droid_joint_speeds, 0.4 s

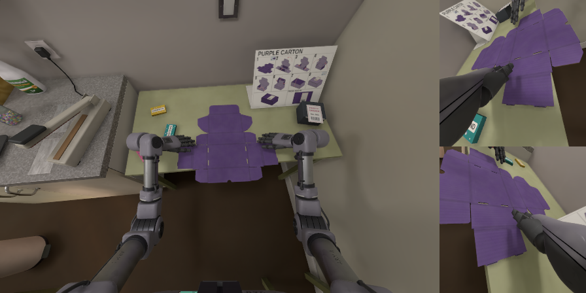R joints 18 15 96 39 -94 -42, 508 -291 804, -12 -6 -99, 63 77 -12, 28, tips 56 104 74, 30 143 97, 5 151 105, -20 145 97, -44 120 89. L joints 16 5 100 32 -97 -46, 496 221 801, -9 5 -100, -57 82 9, 30, tips 56 -104 74, 30 -143 97, 5 -153 102, -20 -145 98, -44 -120 88. Torso joints 421. Base. Head 0 66. Camera 220 0 1511, 41 0 -91, 0 -100 0

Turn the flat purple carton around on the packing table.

[-0.03, -0.03, -0.16, -0.04, 0.15, -0.12, 0.70, 0.000, 0.000, 0.000, 0.000, 0.000, 0.000, 0.000, 0.000, 0.000, 0.000, 0.000, 0.000, 0.000, 0.000, 0.000, -0.03, -0.01, -0.17, -0.02, 0.17, -0.11, 0.69, 0.000, 0.000, 0.000, 0.000, 0.000, 0.000, 0.000, 0.000, 0.000, 0.000, 0.000, 0.000, 0.000, 0.000, 0.000, 0.000, 0.000, 0.000, 0.000, 0.00, 0.00]
